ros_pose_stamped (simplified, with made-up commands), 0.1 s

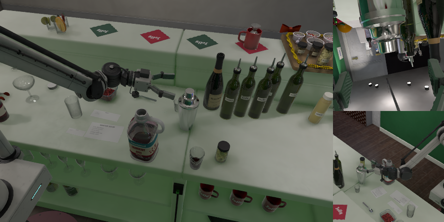R 592 523 242, 96 19 -20, -20 98 0, 112. Base. Camera 714 -237 853, -14 70 -70, 98 21 1
pose: {position: {x: 0.5923, y: 0.5229, z: 0.2422}, orientation: {x: -0.078, y: 0.770, z: 0.062, w: 0.630}}
gripper: {position: 0.1118}
base: {forward: 0.0000, left: 0.0000, turn_left: 0.000}

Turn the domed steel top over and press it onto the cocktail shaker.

pose: {position: {x: 0.6008, y: 0.5250, z: 0.2269}, orientation: {x: -0.075, y: 0.738, z: 0.066, w: 0.667}}
base: {forward: 0.0002, left: 0.0000, turn_left: 0.000}
